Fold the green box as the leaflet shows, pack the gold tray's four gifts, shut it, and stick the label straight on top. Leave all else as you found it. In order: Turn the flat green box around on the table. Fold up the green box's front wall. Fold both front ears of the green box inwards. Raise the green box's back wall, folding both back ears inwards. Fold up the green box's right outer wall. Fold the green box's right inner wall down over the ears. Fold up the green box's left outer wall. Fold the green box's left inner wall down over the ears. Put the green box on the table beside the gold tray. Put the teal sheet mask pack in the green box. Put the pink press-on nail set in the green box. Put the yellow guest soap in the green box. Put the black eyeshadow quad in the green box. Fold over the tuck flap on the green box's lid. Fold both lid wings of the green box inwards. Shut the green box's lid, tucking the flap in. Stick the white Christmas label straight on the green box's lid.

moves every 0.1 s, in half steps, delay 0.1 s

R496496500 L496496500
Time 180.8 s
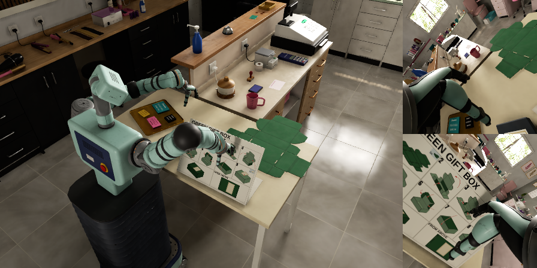C541 R520758505500600500560500580081t513490603i518589604m503590605e485664437 L480737593500600500440500420080t513510603i518411604m503410605e403724601

B500498500
B499494500
L498498498 B497488501
B496481501
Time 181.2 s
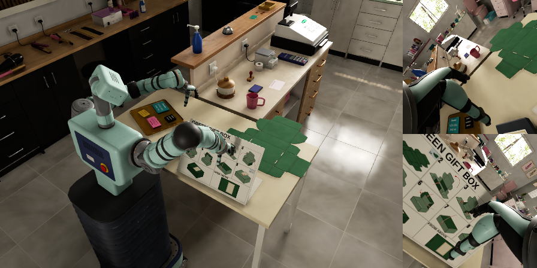C541 R521758505500600500560500580081t513490603i518589604m503590605e485664436 L480737592500600500440500420080t513510603i518411604m503410605e404724600

B495474501
B494469501
B493464501
B492458501
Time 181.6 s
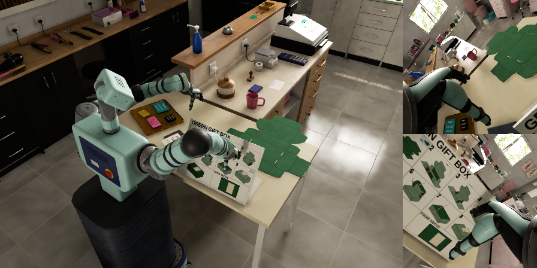C541 R529758495500600500560500580081t513490603i518589604m503590605e493664428 L488737583500600500440500420080t513510603i518411604m503410605e411724592

B492453502
B491449502
B490444502
B489441502
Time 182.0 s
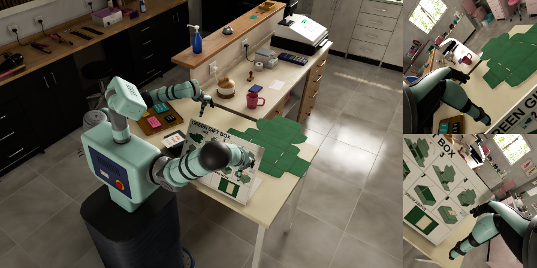C541 R544758481500600500559500580081t513490603i518589604m503590605e507664414 L503737568500600500441500420080t513510603i518411604m503410605e424724577

B488438503
B487435503
B487432502
B487431502
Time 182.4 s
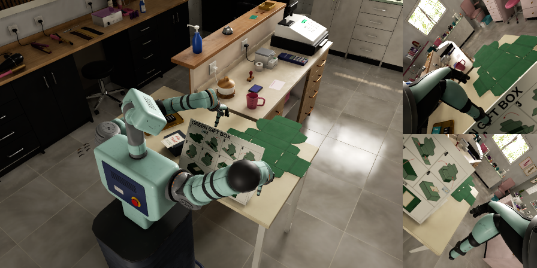C541 R563758460500600500559500581081t513490603i518589604m503590605e526664394 L521737547500600500441500419080t513510603i518411604m503410605e442724557

B487430503
B487430503
B487430503
B487431502
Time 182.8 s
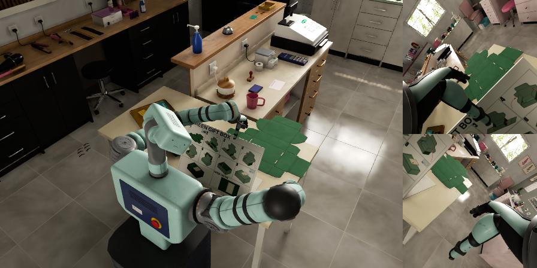C541 R585758438500600500558500581081t513490603i518589604m503590605e548664372 L543737525500600500442500419080t513510603i518411604m503410605e463724534

B487432502
B488434503
B488436503
B488439502
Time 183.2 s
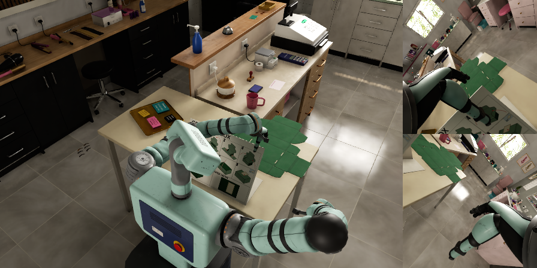C541 R606758417500600500557500582081t513490603i518589604m503590605e570664351 L563737504500600500442500418080t513510603i518411604m503410605e483724512

B489442502
B490446502
B491451502
B492455502
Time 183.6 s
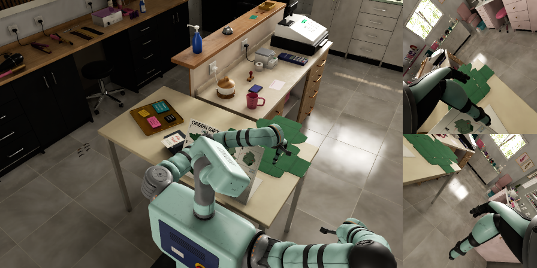C541 R624758400499600500557500582081t513490603i518589604m503590605e589664333 L580737486500600500443500418080t513510603i518411604m503410605e501724493

B493460501
B494466501
B495472501
B495478501
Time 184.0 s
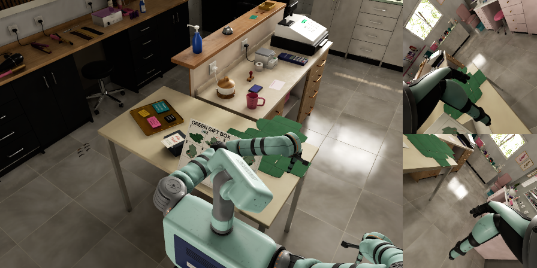C541 R636758388499600500557500582081t513490603i518589604m503590605e602664320 L592737474500600500443500418080t513510603i518411604m503410605e513724481

B496484501
B498490500
hold
B501497502
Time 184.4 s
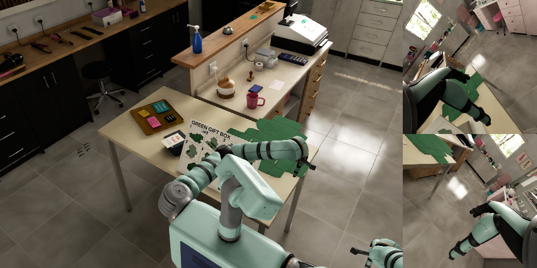C541 R640758384500600500556500583081t513490603i518589604m503590605e607664315 L596737470500600500443500418080t513510603i518411604m503410605e518724475

B503495505
B505491508
B507487510
B509483513
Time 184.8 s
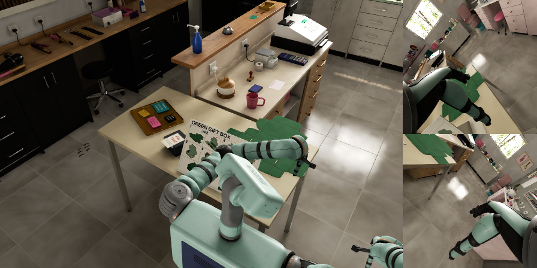C541 R642757387500600500555500583081t513490603i518589604m503590605e611664316 L596737472500600500445500417080t513510603i518411604m503410605e520724474

B511479516
B513475519
B515472522
B517468525
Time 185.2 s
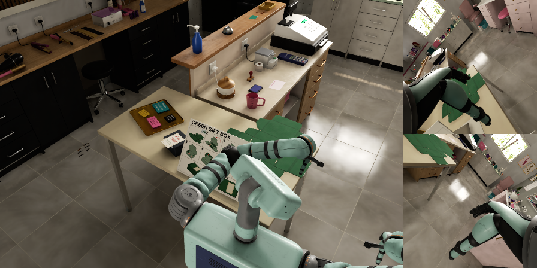C541 R653758392500600500551500586081t513490603i518589604m503590605e624664319 L603737474500600500449500414080t513510603i518411604m503410605e525724473

B518465528
B520462531
R500498498 B522459533
B524456535
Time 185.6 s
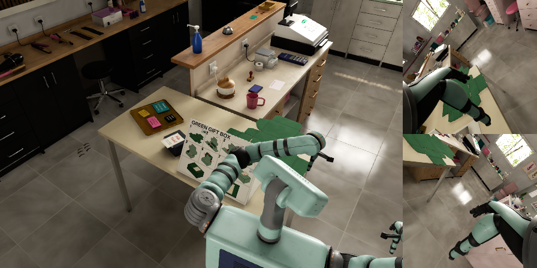C541 R669758402500600500543500590081t513490603i518589604m503590605e645664327 L611737480500600500457500410080t513510603i518411604m503410605e533724472

B526453537
B527451539
B528448541
B530446543
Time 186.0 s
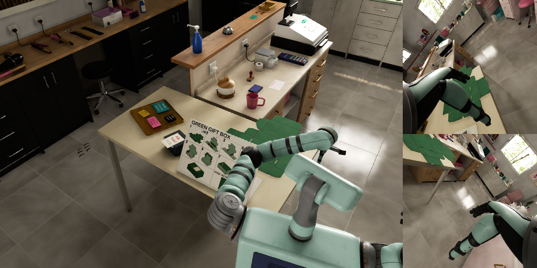C541 R688758418500600500532500595081t513490603i518589604m503590605e672664340 L622737489500600500468500405080t513510603i518411604m503410605e545724472

B531444545
B532442546
B533440547
B534439549
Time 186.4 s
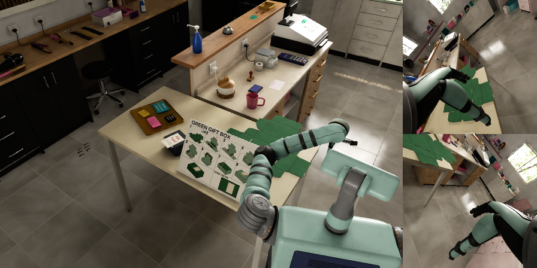C541 R709758440500600500518500598081t513490603i518589604m503590605e703664360 L633737501500600500481500402080t513510603i518411604m503410605e559724473

B535438550
B535437550
B536436551
B536435552
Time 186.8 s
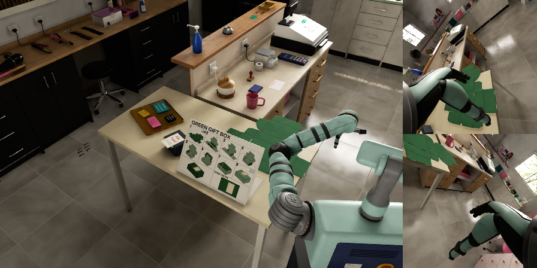C541 R730758471500600500501500600081t513490603i518589604m503590605e741664395 L645737518500600500499500400080t513510603i518411604m503410605e578724479

B536435552
B537435552
B537435552
B536435552
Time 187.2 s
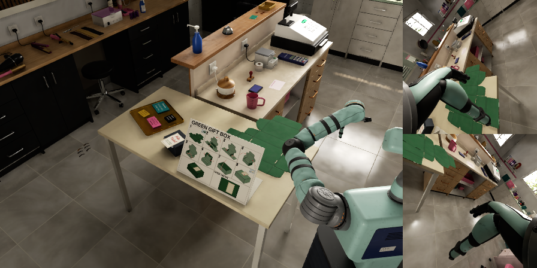C541 R743758498500600500487500599081t513490603i518589604m503590605e761664420 L652737533500600500513500401080t513510603i518411604m503410605e590724484

B536436551
B536437551
B535438550
B534439549
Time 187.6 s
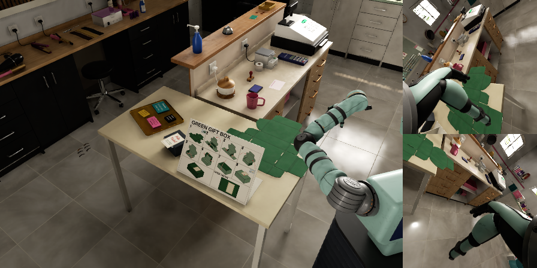C541 R752758531500600500472500596081t513490603i518589604m503590605e783664457 L657737551500600500528500404080t513510603i518411604m503410605e603724492

B533440548
B532442546
B531444545
B530446543
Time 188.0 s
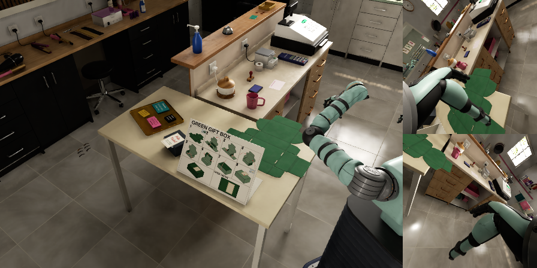C541 R756758562500600500458500591081t513490603i518589604m503590605e798664494 L660737568500600500542500409080t513510603i518411604m503410605e615724502

B529448541
B527450540
B526453538
B524455535
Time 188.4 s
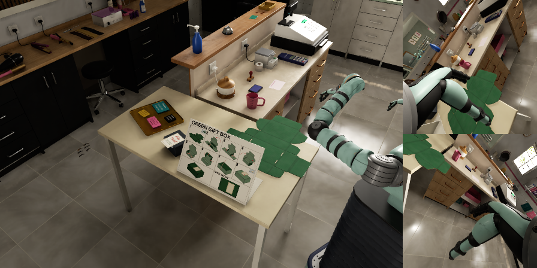C541 R756758589500600499447500585081t513490603i518589604m503590605e806664528 L659737583500600500553500415080t513510603i518411604m503410605e624724512

B522458533
B521462531
B519465528
B517468525
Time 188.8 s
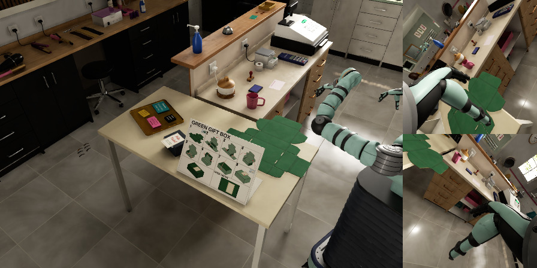C541 R754758611500600499439500579081t513490603i518589604m503590605e810664555 L658737594500600500561500421080t513510603i518411604m503410605e629724521

B515471522
B513475520
B511479517
B509482514
